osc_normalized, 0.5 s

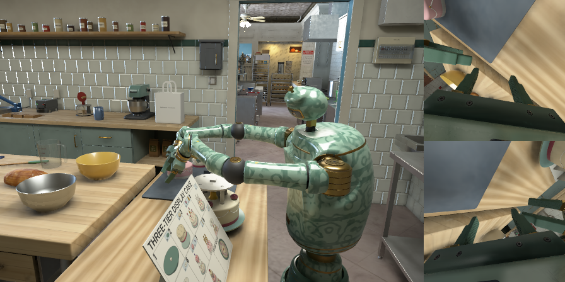R 701 -211 133, 36 64 -68, -57 73 38, 72. L 678 -111 146, 52 -30 -80, -7 92 -40, 67. Base. Camera 463 1137 637, 2 -97 -26, -100 -2 1

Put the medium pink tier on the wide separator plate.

[0.000, 0.000, 0.000, 0.000, 0.000, 0.000, -0.30, 0.000, 0.000, 0.000, 0.000, 0.000, 0.000, -0.22, -0.046, -0.628, -0.055]
